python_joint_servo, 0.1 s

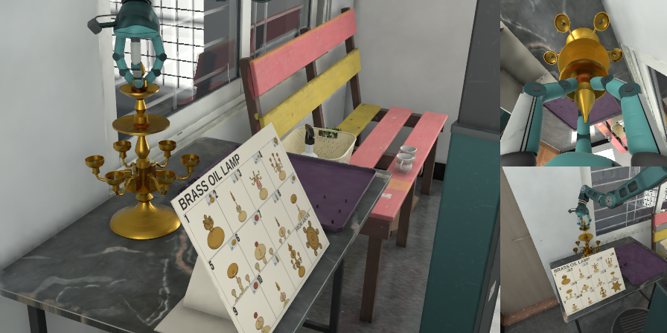R joints -23 53 49 40 -108 87, 552 271 346, 1 -1 -100, 60 -80 2, 22, tips 0 -18 150, 17 10 151, -17 10 151. Torso joints 823. Base. Camera -354 1245 718, 49 -77 -40, -84 -55 3
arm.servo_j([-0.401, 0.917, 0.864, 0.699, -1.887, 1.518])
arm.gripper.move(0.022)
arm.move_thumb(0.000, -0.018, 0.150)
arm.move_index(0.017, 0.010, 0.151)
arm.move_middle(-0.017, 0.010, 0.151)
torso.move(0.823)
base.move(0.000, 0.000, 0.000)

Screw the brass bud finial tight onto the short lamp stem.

arm.servo_j([-0.400, 0.770, 1.176, 0.665, -1.695, 2.001])
arm.gripper.move(0.018)
arm.move_thumb(0.000, 0.009, 0.132)
arm.move_index(-0.019, -0.011, 0.120)
arm.move_middle(0.018, -0.010, 0.122)
